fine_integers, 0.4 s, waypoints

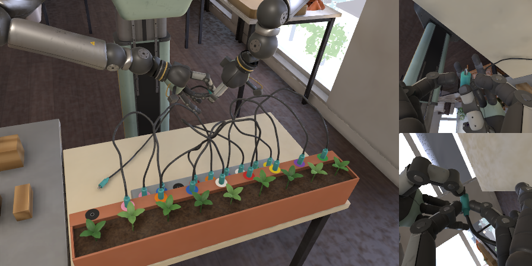R 408 90 179, 26 86 -43, -36 -33 -87, 7, tips 0 -13 144, 23 78 145, 0 11 146, -23 77 145. L 419 105 168, -38 -32 -87, 64 -77 0, 24, tips 0 22 129, 23 -101 130, 0 -20 130, -23 -97 134. Base. Camera 1162 -278 711, -70 32 -64, 36 93 7
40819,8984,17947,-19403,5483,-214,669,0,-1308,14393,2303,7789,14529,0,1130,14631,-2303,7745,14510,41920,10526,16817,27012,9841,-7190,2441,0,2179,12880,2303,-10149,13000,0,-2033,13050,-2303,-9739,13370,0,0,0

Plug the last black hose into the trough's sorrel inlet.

40470,7944,18415,-19348,5860,-193,0,0,1479,12764,2303,7750,14547,0,-3083,11642,-2303,7821,14523,43965,15166,18764,27016,9843,-7193,2438,0,2153,12931,2303,-10230,12943,0,-2004,13036,-2303,-10162,12952,5,-8,-3
